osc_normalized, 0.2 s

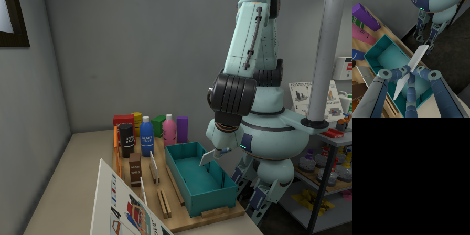R 337 261 167, -26 -54 -80, -29 84 -47, 0, tips 0 -10 146, 5 4 145, -6 4 145. Base. Camera 616 726 455, -27 -90 -33, -96 29 0

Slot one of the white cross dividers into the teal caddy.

[0.050, 0.022, 0.030, 0.181, 0.036, -0.123, 0.96, 0.000, 0.000, 0.000, 0.000, 0.000, 0.000, 0.000, 0.000, 0.000, 0.000, 0.000, 0.000]
